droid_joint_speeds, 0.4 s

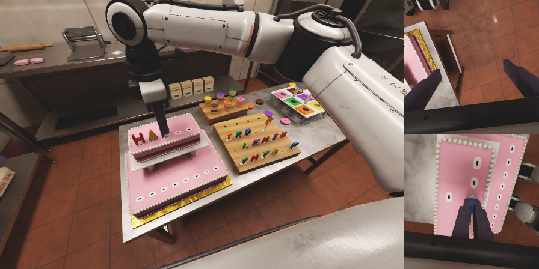R joints 102 7 -89 78 102 -95 -27, 465 17 253, -1 0 -100, -99 -15 1, 8. L joints 119 74 -94 102 103 -112 30, 392 411 320, 0 1 -100, 0 100 1, 128. Torso joints 390. Base. Head -15 48. Camera 146 -20 558, 65 -17 -74, -26 -97 0

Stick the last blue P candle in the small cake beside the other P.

[0.00, 0.00, 0.00, 0.00, 0.00, 0.00, 0.00, 0.77, 0.00, 0.00, 0.00, 0.00, 0.00, 0.00, 0.00, 0.00, 0.000, 0.000, 0.000, 0.000, 0.00, 0.00]
